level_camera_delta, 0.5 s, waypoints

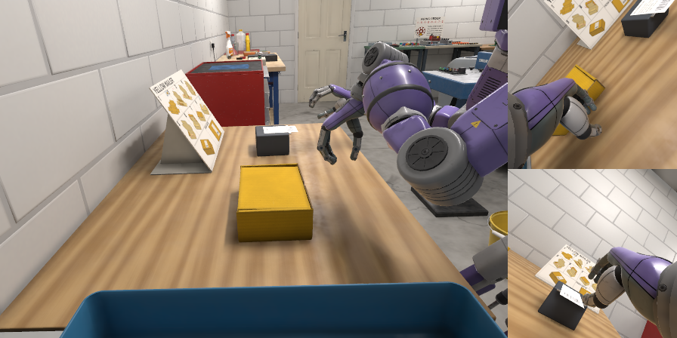R 204 272 1122, -81 58 -2, -58 -81 -2, 32, tips 15 23 125, 21 70 125, 4 70 125, -13 70 121. L 200 293 740, 14 98 -11, 95 -17 -26, 30, tips 15 -24 124, 21 -70 126, 4 -70 125, -13 -70 121. Base. Camera 1210, -2 39 92, 100 4 0

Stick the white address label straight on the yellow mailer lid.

R498502501500500500501t500500500m500500500r500500500 L498501501500500500499t500500500i500500499m500500500r500500500 B501500499
